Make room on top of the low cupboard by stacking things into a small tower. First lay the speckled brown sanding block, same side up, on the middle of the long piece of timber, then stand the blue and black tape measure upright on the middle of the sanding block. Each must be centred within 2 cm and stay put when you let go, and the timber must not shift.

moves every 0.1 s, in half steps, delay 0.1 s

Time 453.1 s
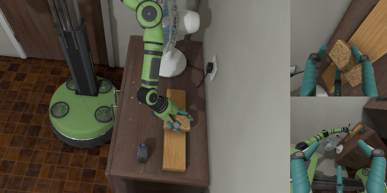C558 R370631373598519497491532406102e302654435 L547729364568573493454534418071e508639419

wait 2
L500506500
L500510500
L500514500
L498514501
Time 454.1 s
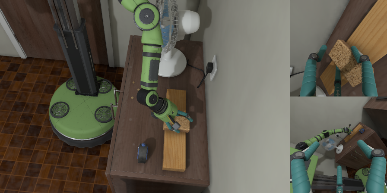C558 R369631373598519497491532406102e302654435 L547731364568573493454534418071e506641419

hold
hold
hold
hold
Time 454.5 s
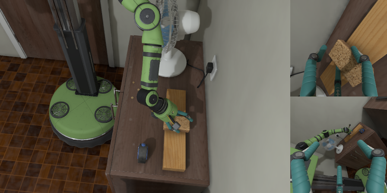C558 R370631373598519497491532406102e302654435 L547731364568573493454534418071e507641419

L500500500500500500525
hold
L500500500
hold
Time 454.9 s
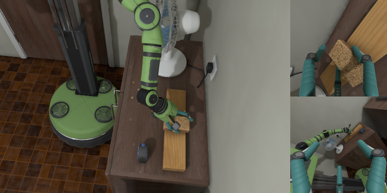C558 R370631373598519497491532406102e302654435 L547731364568573493454534418085e507641419

hold
hold
L500482500
L499460498
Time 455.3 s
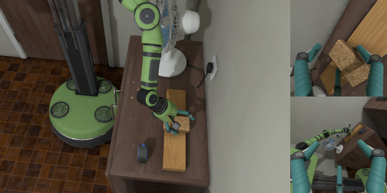C558 R370631373598519497491532406102e302654435 L547731364568573493454534418096e507641419

L493432495500504500500
L485416491500510500500
L472418481501524502500
L461434475501534502500
